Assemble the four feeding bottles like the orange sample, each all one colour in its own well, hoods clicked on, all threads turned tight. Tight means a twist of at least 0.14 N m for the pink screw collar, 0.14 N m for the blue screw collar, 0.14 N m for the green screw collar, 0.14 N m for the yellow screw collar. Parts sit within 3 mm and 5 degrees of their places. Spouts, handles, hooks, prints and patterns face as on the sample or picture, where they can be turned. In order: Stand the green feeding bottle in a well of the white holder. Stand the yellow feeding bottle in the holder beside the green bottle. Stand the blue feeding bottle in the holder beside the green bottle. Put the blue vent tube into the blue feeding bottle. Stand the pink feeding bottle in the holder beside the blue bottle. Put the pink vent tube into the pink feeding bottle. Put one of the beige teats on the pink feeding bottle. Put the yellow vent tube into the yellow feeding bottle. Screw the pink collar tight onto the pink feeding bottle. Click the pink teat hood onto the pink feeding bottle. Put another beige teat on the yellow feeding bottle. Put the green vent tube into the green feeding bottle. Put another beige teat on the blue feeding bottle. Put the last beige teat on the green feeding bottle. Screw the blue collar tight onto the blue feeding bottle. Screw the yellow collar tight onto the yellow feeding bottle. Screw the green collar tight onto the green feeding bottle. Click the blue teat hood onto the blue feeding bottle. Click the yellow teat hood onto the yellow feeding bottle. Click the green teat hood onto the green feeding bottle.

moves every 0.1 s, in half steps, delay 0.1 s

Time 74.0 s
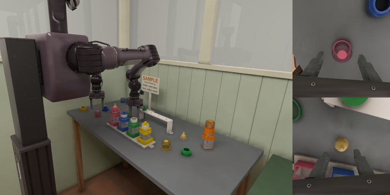C516 R480614530500600499588500453050e500508468 L408613563500600500594500534068e344506566

hold
L499498498
hold
hold
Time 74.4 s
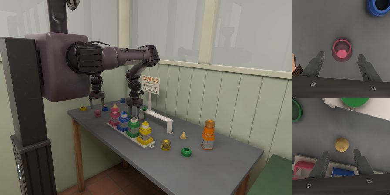C516 R480614531500600500588500453050e500509468 L408613563500600500594500534068e344506566

R502498495 L503498497
R504498494 L504498494
L502498495
hold
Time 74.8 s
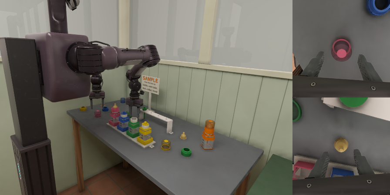C516 R480614530500600500588500453050e500508468 L409613563500600500594500534068e345506566

hold
R498510496 L499506498
R498524496 L501514497
R500534496 L501526497
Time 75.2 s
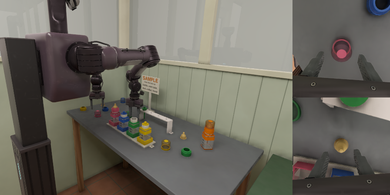C516 R480616530500600500588500453050e500509468 L409614563500600500594500534068e345506566

R501536497 L501534497
R499536498 L501536497
R501532497 L499532498
R500524496 L499524498
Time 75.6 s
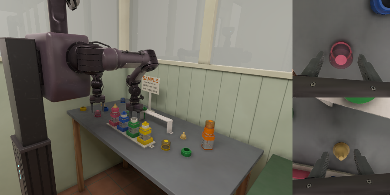C516 R480624530500600500588500453050e499514469 L409622563500600500594500534068e348509567

R499516498502500499476 L498514496500500500471
L498506496
R500500496500500500500
R501498497
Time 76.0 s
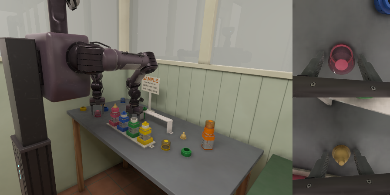C516 R480627530500600500588500453043e498517470 L409625563500600500594500534064e349511567

hold
hold
R500496496 L501496497
R501486493500500500496e500488500 L507488492
R504472485e507474492 L515474484502500499490
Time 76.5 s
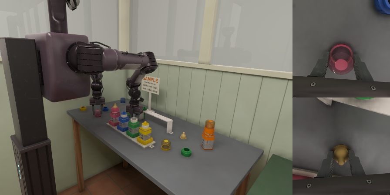C516 R480627530500600500588500453029e498517470 L409625563500600500594500534047e349511567

R510448465e527462472 L527450472
R517424442 L539430460
R523412426 L552414450
R528412412 L556410444
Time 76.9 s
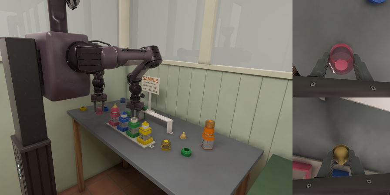C516 R482616523501600500588500453029e504508463 L414615558500600501594499534047e352507568

R528414408 L558408445
R529416405 L558408445
R530420403e526452393 L560410444e567436487
R530430398e518462386 L561414441e572416476
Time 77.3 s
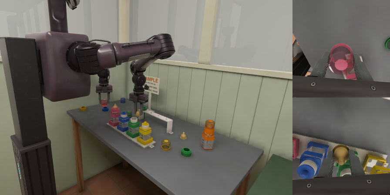C516 R489597504501600501588500453029e514496442 L427595546500600501594500534047e362499567

R532450393e513480384 L561426441e573426471
R532472393e507498387 L561448441e572456474
R527502411e504514408 L554484449e568486480
R520524434498500501500e501522436 L543516460
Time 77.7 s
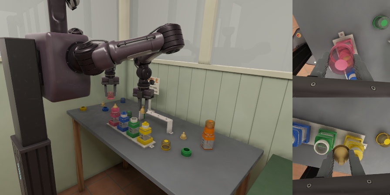C516 R496586481501600501588500453029e517491415 L441579533500600501594500534047e378484562

R511530462 L530528473
R503526483 L515524484
R497514495 L504512494
hold
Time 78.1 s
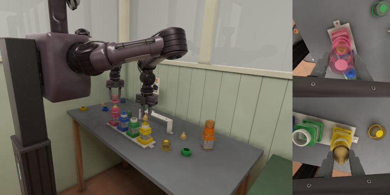C516 R500592471500600500588500453029e518495406 L449583526500600501594500534047e389486559

hold
hold
hold
hold
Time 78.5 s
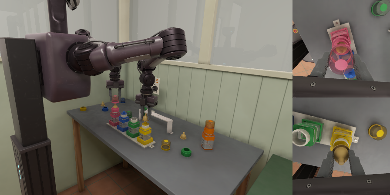C516 R499592471500600500588500453029e518495405 L449584526500600501594500534047e389486559

L496500502
R495498503 L495500503
hold
hold
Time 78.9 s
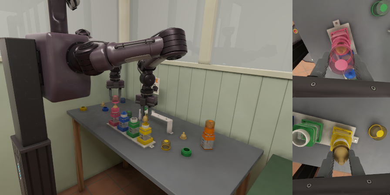C516 R499592471500600500588500453029e518495406 L449584526500600501594500534047e389486559

hold
R497506499 L497510499
R497514499 L497520499
R497516499 L497526499
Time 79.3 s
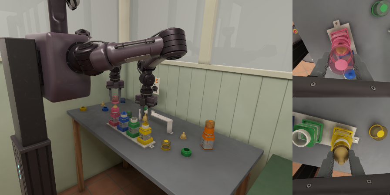C516 R499593471500600500588500453029e518495406 L449585526500600501594500534047e389487559

R497516499 L498528501
R497518499 L497526499
R497516499500500500519 L496522500
R497508499 L496518500
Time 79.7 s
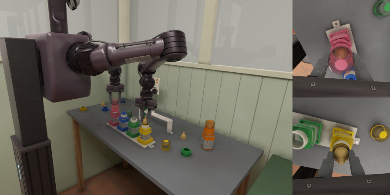C516 R499597471500600500588500453029e518497407 L449591526500600501594500534047e391490560

L497514499
L497514499
L497516499
L498522501
